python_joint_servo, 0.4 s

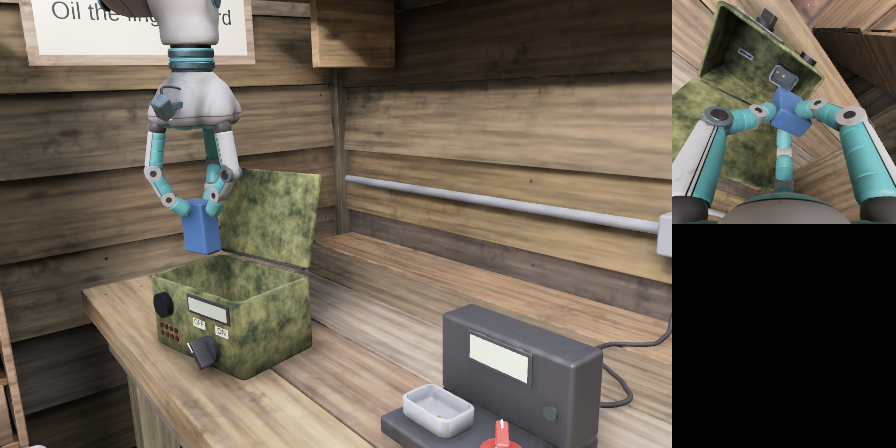R joints -54 10 11 83 2 73 -54, 404 421 1066, 1 6 -100, -29 95 6, 28, tips 0 -22 178, 22 13 178, -21 12 178. Camera 111 -331 1208, 56 80 -23, 82 -58 -4
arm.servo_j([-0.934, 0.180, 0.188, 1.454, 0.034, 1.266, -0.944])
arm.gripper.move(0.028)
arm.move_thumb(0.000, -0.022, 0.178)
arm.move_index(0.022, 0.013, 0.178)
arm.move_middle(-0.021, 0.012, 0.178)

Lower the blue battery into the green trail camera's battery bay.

arm.servo_j([-0.934, 0.169, 0.257, 1.544, 0.034, 1.097, -0.911])
arm.gripper.move(0.013)
arm.move_thumb(0.000, -0.002, 0.167)
arm.move_index(-0.009, -0.003, 0.157)
arm.move_middle(0.009, 0.000, 0.159)
